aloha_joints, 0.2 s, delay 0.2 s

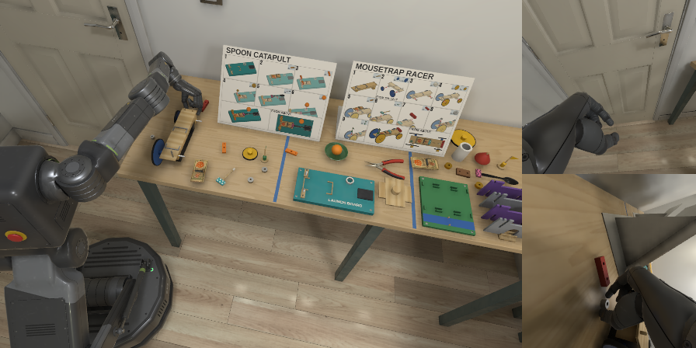R joints 98 27 -125 39 84 -103 88, 542 -445 15, -53 0 -85, 0 -100 0, 9, tips 14 30 125, 15 65 126, 6 43 74, -10 40 66, -21 39 59. L joints 123 72 -105 108 94 -54 46, 516 276 208, 0 -41 -91, -100 0 0, 5, tips 15 -32 125, 16 -61 126, 6 -43 74, -10 -40 66, -22 -39 59. Torso joints 216. Base. Camera -451 -641 1023, 55 -5 -83, -6 -100 2
[2.143, 1.249, -1.827, 1.882, 1.648, -0.948, 0.801, 0.05, 0.015, -0.032, 0.125, 0.016, -0.061, 0.126, 0.006, -0.043, 0.074, -0.010, -0.040, 0.066, -0.022, -0.039, 0.059, 1.706, 0.471, -2.181, 0.681, 1.472, -1.797, 1.536, 0.10, 0.014, 0.030, 0.125, 0.015, 0.065, 0.126, 0.006, 0.043, 0.074, -0.010, 0.040, 0.066, -0.021, 0.039, 0.059, 0.216, 0.000, 0.000, 0.000]

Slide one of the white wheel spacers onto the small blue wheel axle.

[2.143, 1.248, -1.827, 1.881, 1.648, -0.948, 0.801, 0.06, 0.016, -0.032, 0.125, 0.016, -0.061, 0.126, 0.006, -0.044, 0.075, -0.010, -0.040, 0.066, -0.021, -0.039, 0.060, 1.706, 0.472, -2.181, 0.683, 1.473, -1.796, 1.538, 0.00, 0.015, 0.036, 0.124, 0.015, 0.058, 0.125, 0.006, 0.044, 0.075, -0.010, 0.041, 0.066, -0.021, 0.039, 0.059, 0.216, 0.000, 0.000, 0.000]
